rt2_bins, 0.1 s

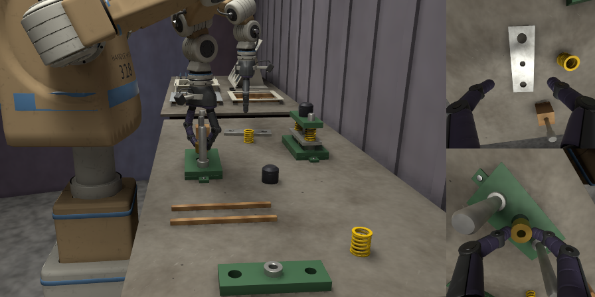R 273 2 65, 0 0 -100, -69 72 -1, 24, tips 0 -20 145, 0 21 146. L 440 315 96, 0 0 -100, -19 -98 0, 79, tips 0 48 146, 0 -48 147. Base. Camera 214 -995 360, 11 95 -30, 99 -11 0

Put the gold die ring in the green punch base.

0 128 128 128 128 128 128 236 128 128 128 128 128 128 128 128 128 128 128 128 94 128 128 128 128 128 128 128 128 128
